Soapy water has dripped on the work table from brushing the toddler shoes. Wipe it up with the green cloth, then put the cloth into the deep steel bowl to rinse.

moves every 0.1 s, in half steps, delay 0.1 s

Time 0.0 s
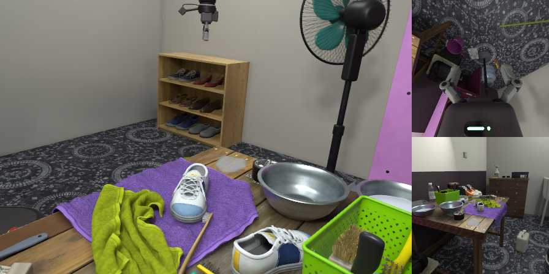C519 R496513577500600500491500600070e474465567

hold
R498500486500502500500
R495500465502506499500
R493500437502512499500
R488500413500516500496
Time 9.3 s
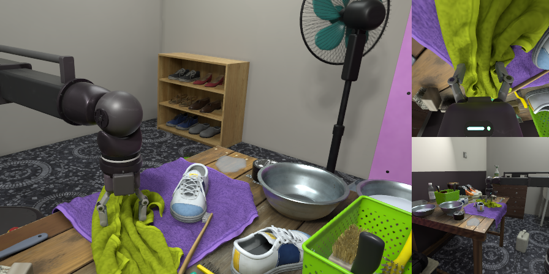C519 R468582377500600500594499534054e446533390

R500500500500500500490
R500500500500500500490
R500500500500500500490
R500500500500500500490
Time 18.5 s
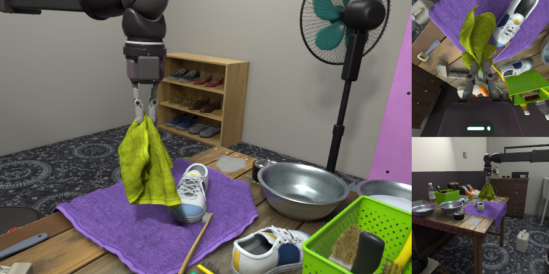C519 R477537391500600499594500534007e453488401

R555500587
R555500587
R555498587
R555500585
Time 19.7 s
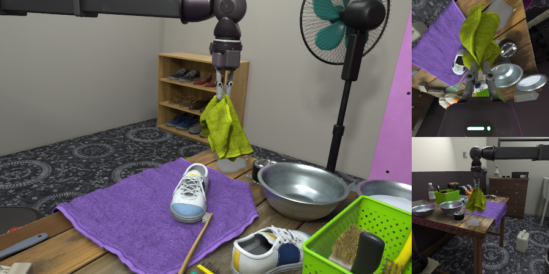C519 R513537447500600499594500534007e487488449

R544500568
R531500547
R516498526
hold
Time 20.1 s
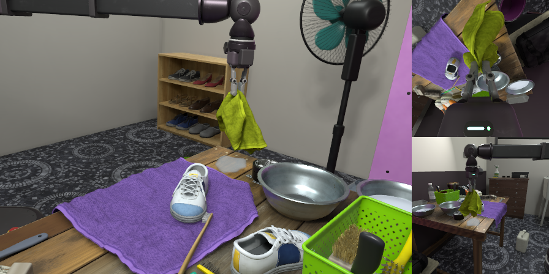C519 R521537460500600499594500534007e496488462

hold
hold
hold
hold
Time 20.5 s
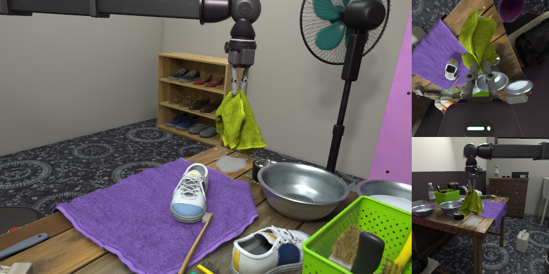C519 R521537460500600499594500534007e497488463

hold
hold
hold
hold
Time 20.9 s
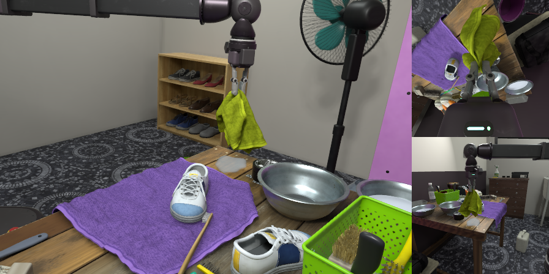C519 R521537460500600500594500534007e497488463

R500500500
hold
R500504500
R500514500e502514499
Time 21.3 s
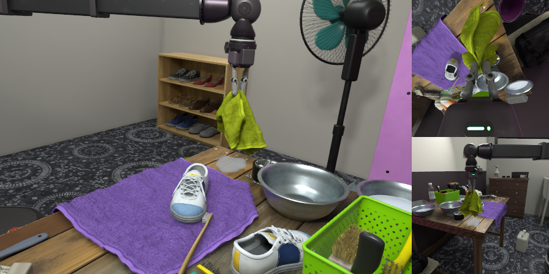C519 R521537460500600500594500534007e497488463

R500524500e502526499
R500536500e502534499
R500546500e502542499
R500556500e502546499
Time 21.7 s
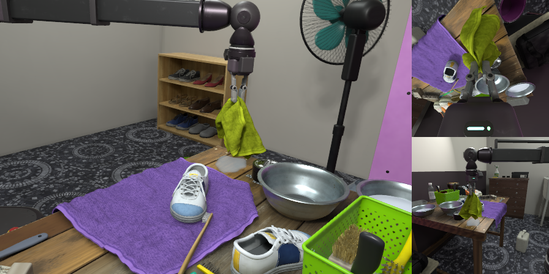C519 R521543460500600500594500534007e497493463

R500558500e502546499
R500558500e502544499
R500556500e502544499
R500558500e502544499
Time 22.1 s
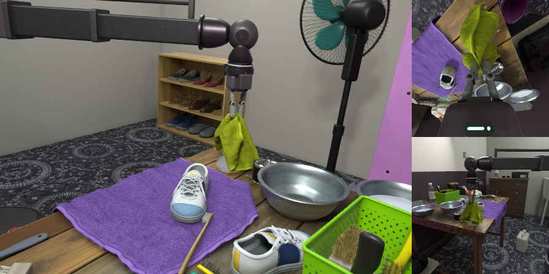C519 R521553460500600500594500534007e497503463

R500558500e502544499
R500556500e502544499
R500558500e502544499
R500558500e502544499
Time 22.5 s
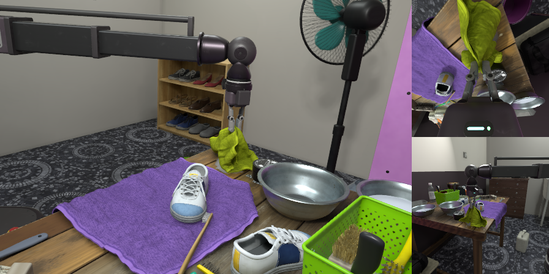C519 R521563460500600500594500534007e497513463

R500558500e502544499
R500556500e502544499
R500558500e502544499
R500556500e502544499
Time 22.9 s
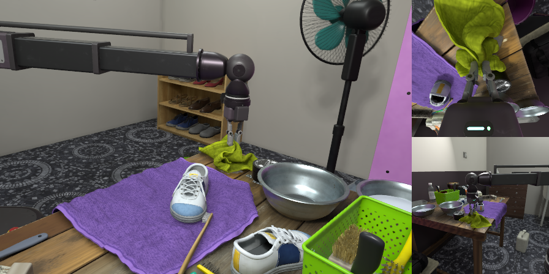C519 R521573460500600500594500534007e497523463

R500552500e502544499
R500544500e502544499
R500530500e502530499
R502516499e502514499
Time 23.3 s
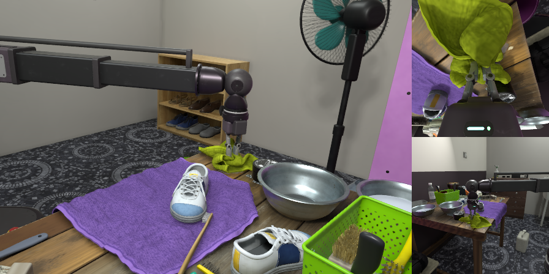C519 R521582460501600500594499534007e497533463

hold
hold
hold
hold
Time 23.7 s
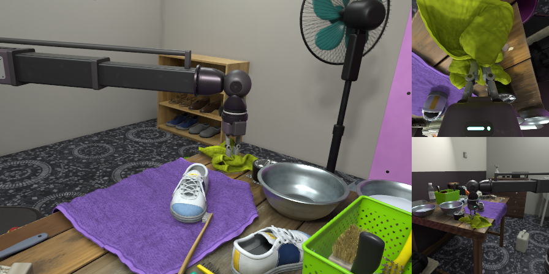C519 R521582460502600500594499534007e497534463

R504508498
R504504498
hold
hold
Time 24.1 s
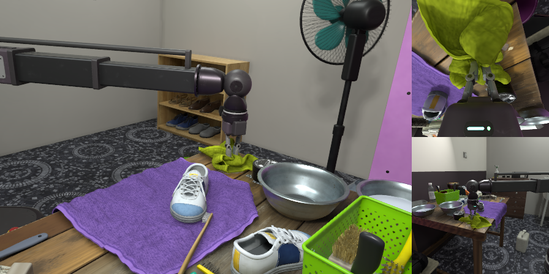C519 R521582460501600500594499534007e497534463

R502506499499500503500
hold
hold
R506506508
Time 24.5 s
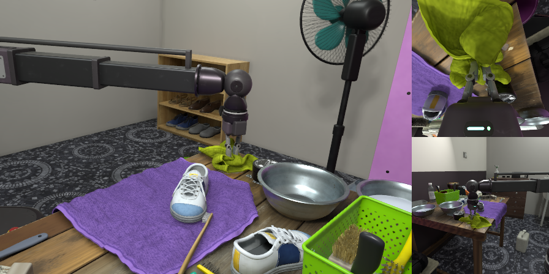C519 R521582460501600500594499534007e497534463

R505506520497500503500
R489506523
R469506519
R459506497
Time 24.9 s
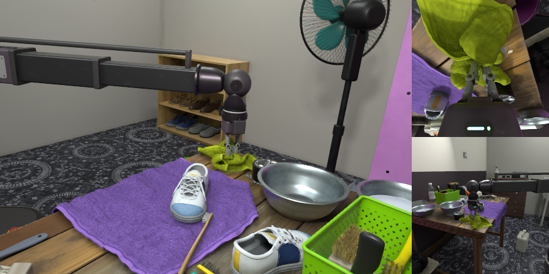C519 R520582462501600499594500534007e496534465

R461506467
R475506446
R495504436500500504500
R521506442
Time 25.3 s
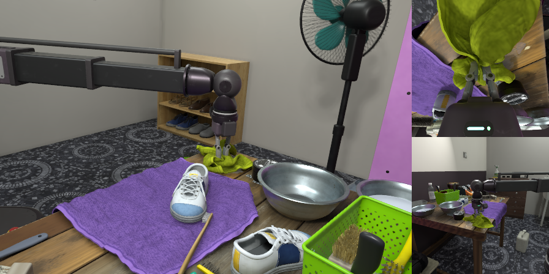C519 R514582456500600500594499534007e490534460

R542504452
R554504479
R559504508
R554504532
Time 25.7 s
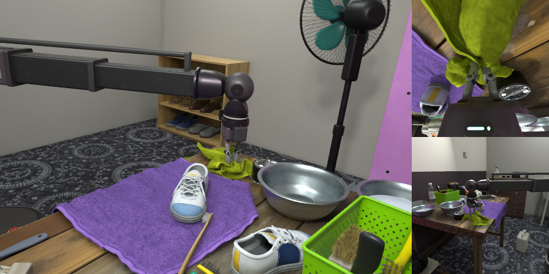C519 R521582450499600500594501534007e496534453

R546502547
R530502556
R519502564
R502502567
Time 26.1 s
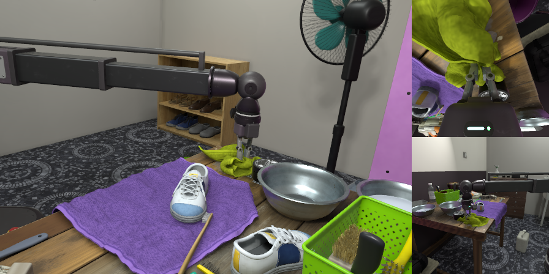C519 R529582459499600499594502534007e505533461

R487502563
R469502547
R454502530
R447502505
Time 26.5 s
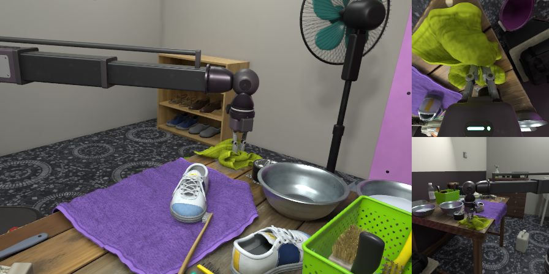C519 R525582470499600499594501534007e502533471

R447502480
R455502459
R467502447
R480502439
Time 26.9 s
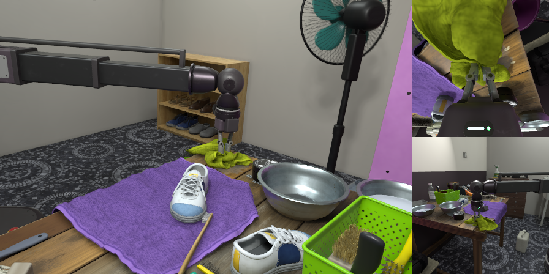C519 R515582465499600500594501534007e492533469

R493502437
R508502437
R524502443
R541504459
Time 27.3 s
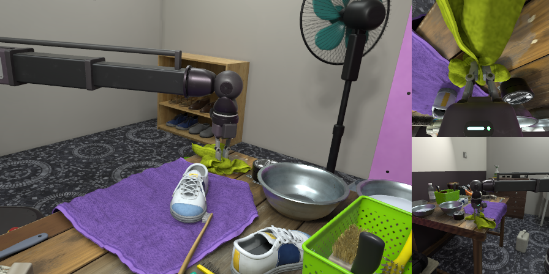C519 R514582453499600500594501534007e490533458

R553504480
R550502499
R540502510
R522502510
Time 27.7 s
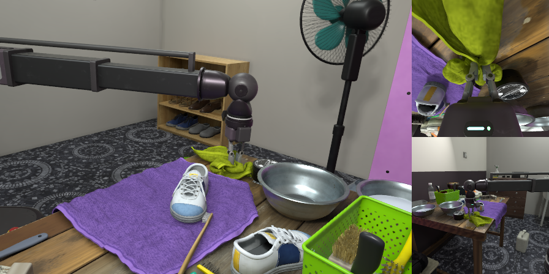C519 R523582450498600500594502534007e499534453

hold
hold
hold
hold
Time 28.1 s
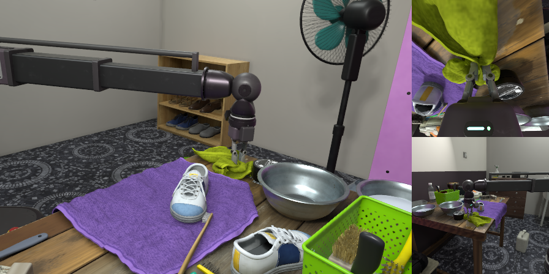C519 R524582450498600499594502534007e501534454

R505496502
R505486502e501484502
R505474502e501472502
R503460501e501462502
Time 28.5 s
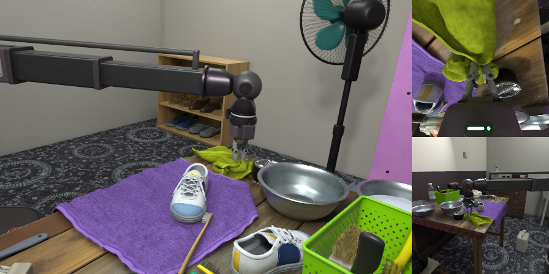C519 R525580450499600500594501534007e501532454

R500448500e498456501
R500440500e498454501
R500440500e498454501
R500442500e500456500
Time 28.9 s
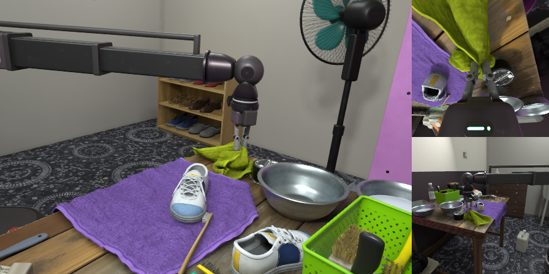C519 R525571451499600500594501534007e501523454

R500440500e498456501
R500442500e500456500
R500440500e500456500
R500442500e500456500
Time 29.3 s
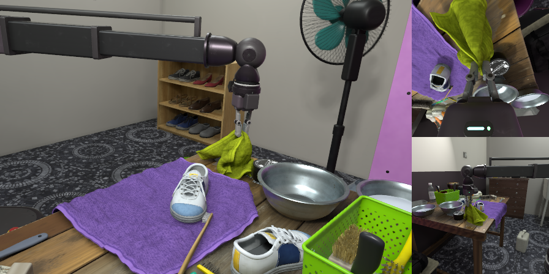C519 R525560451499600500594501534007e501513454

R500440500e500456500
R500440500e500456500
R500442500e500456500
R500442500e500456500
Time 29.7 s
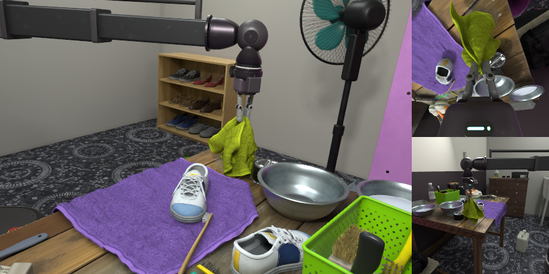C519 R525551451499600500594501534007e501503454

R500442500e500456500
R500444500e500456500
R500452500e500456500
R500464500e498464501
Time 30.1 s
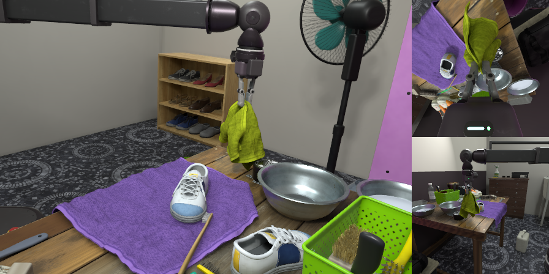C519 R525541451499600500594501534007e501493454

R500482500e498482501
hold
hold
hold
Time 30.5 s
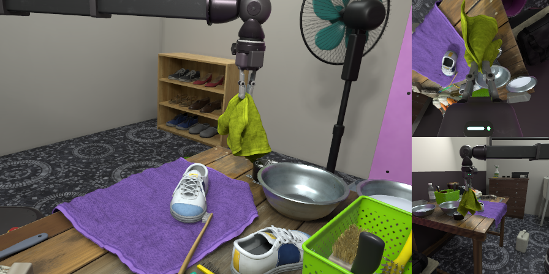C519 R525537451499600500594501534007e501488454

hold
hold
hold
hold
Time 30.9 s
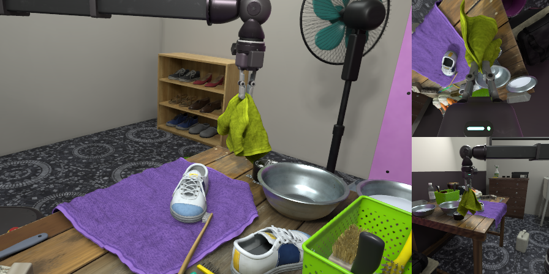C519 R525537451499600500594501534007e501488454

hold
R506500489
R515500475501500497500
R528500456
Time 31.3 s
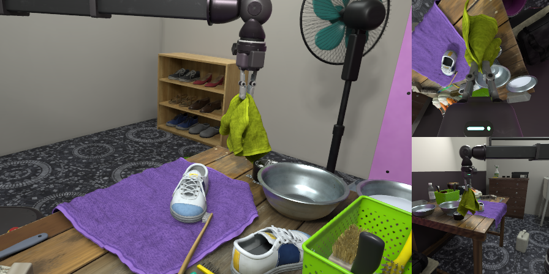C519 R526537449499600500594501534007e501488454

R538500443
R544500433
R544500429
R546500428
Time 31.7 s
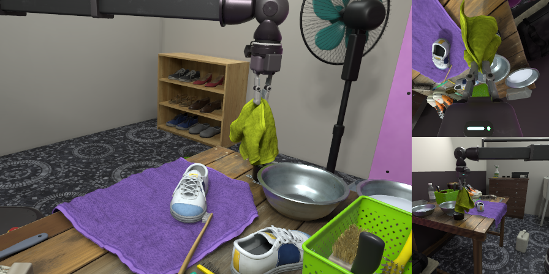C519 R534537436500600500594500534007e508488443

R548500427
R548500427
R546500428
R543500432
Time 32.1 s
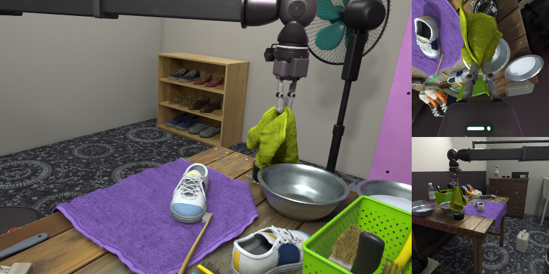C519 R544537421500600500594500534007e519488429

R540500438
R531500453
R520500467
R510500484
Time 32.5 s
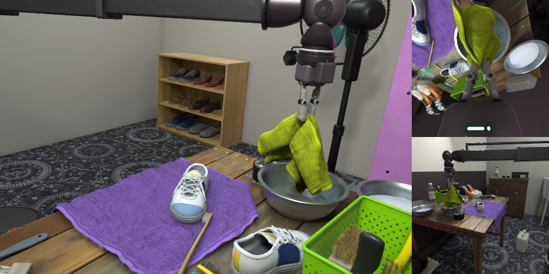C519 R552537409500600500594500534007e527488416

hold
hold
hold
hold
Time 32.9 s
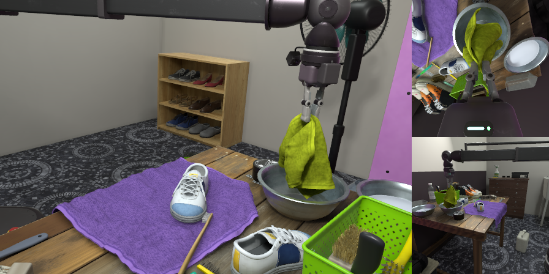C519 R553537408500600500594500534007e529488414

hold
hold
hold
hold
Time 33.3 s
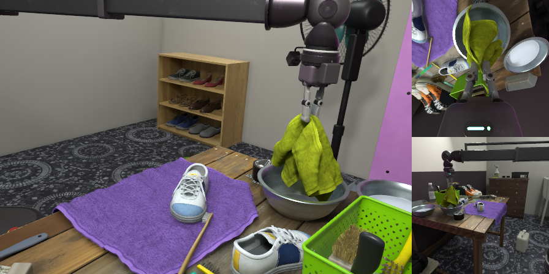C519 R553537408500600500594500534007e529488414

hold
hold
hold
hold
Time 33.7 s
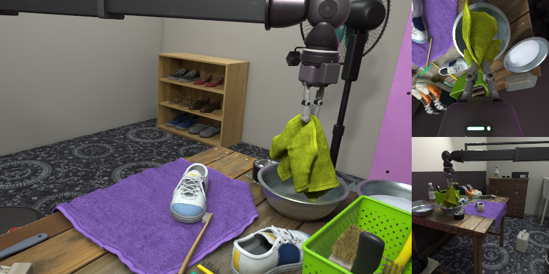C519 R553537408500600500594500534007e529488414

hold
hold
hold
hold
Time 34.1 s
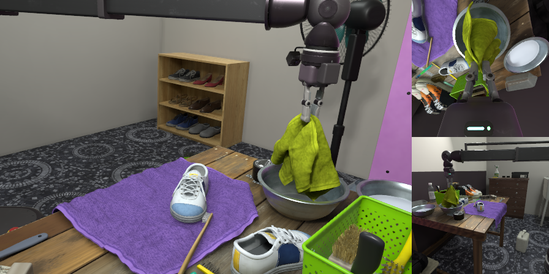C519 R553537408500600500594500534007e529488414

hold
hold
hold
hold
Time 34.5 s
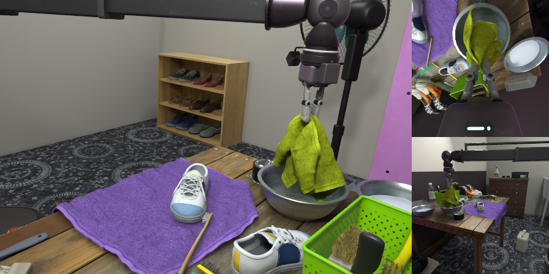C519 R553537408500600500594500534007e529488414

hold
hold
R500508500e500508500
R500520500e500522500
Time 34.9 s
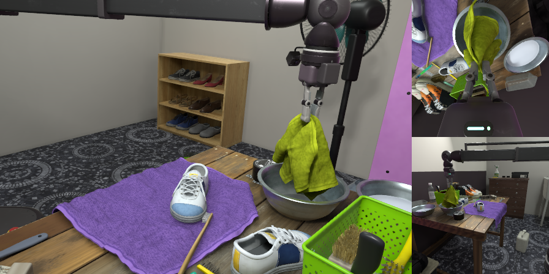C519 R553537408500600500594500534007e529488414

R500534500e500534500
R500544500e500540500
R500554500e500544500
R500558500e500546500
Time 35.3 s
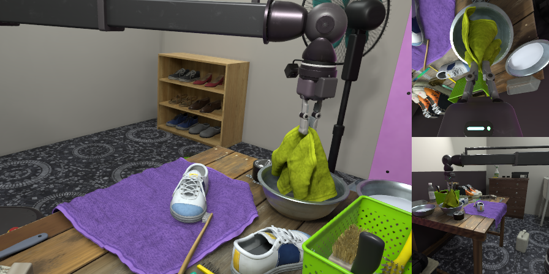C519 R553545408500600500594500534007e529495414

R500558500e500544500
R500558500e500544500
R500558500e500544500
R500558500e500544500
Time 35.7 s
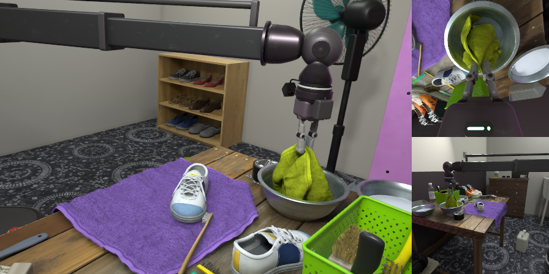C519 R553555408500600500594500534007e529505414

R500556500e500544500
R500558500e500544500
R500556500e500544500
R500558500e500544500
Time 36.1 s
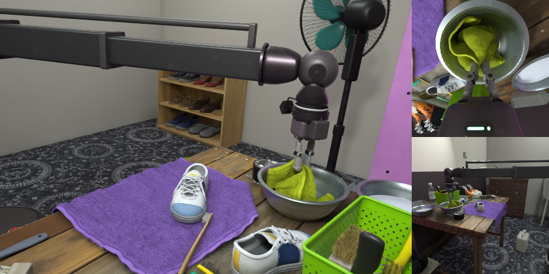C519 R553565408500600500594500534007e529515414

R500558500e500544500
R500556500e500544500
R500548500e500544500
R500536500e500536500
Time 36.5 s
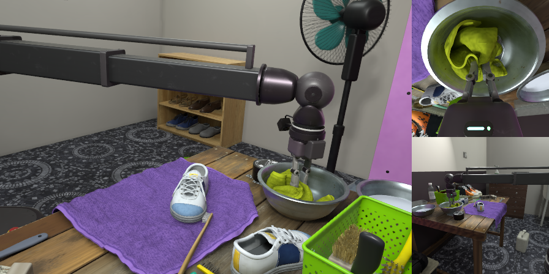C519 R553575408500600500594500534007e529525414

R500518500e500518500
hold
hold
hold
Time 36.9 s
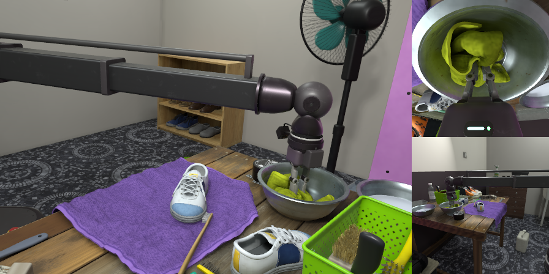C519 R553578408500600500594500534007e529530414

hold
hold
hold
hold
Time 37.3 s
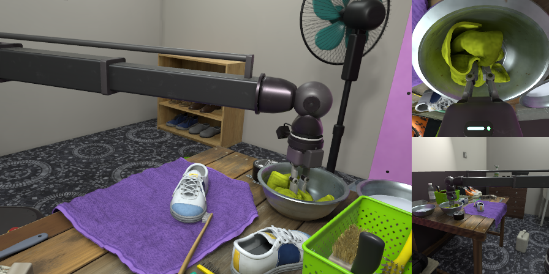C519 R553578408500600500594500534007e529529414

hold
hold
hold
hold
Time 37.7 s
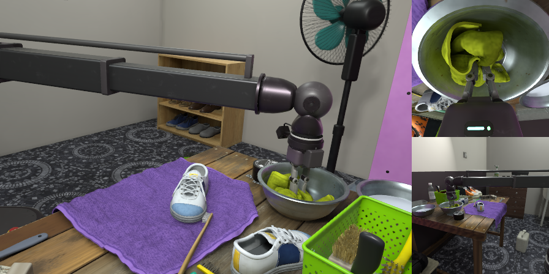C519 R553578408500600500594500534007e529529414

hold
hold
hold
hold
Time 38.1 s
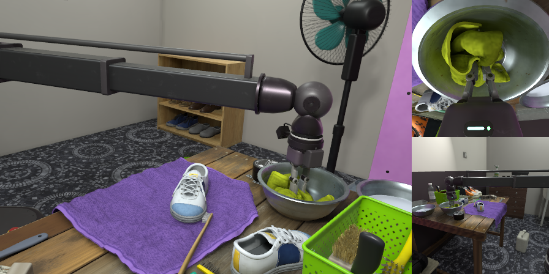C519 R553578408500600500594500534007e529529414

R500500500500500500537
hold
hold
hold
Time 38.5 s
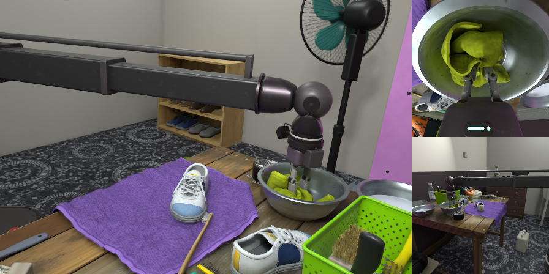C519 R553578408500600500594500534019e529530414

hold
hold
hold
hold
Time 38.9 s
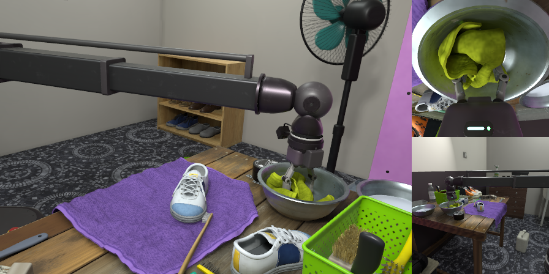C519 R553578408500600500594500534044e529530414

hold
hold
hold
hold
